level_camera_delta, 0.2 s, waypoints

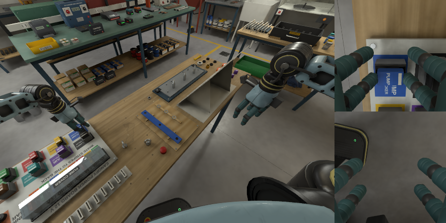R 305 380 299, 0 100 0, 87 0 50, 62, tips 19 -39 131, 19 39 131, -19 39 131, -19 -39 131. L -422 515 347, 10 99 10, 73 0 -68, 38, tips 19 28 131, 19 -27 131, -19 -22 131, -19 23 132. Base. Head -16 50. Camera 1448, 0 77 64, 100 0 0

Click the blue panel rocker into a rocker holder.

R500500500500500500501t500500500i500500500m500500499r500500499 L499477501500500500502t500501500i500499500m500509496r500486494 B500500500
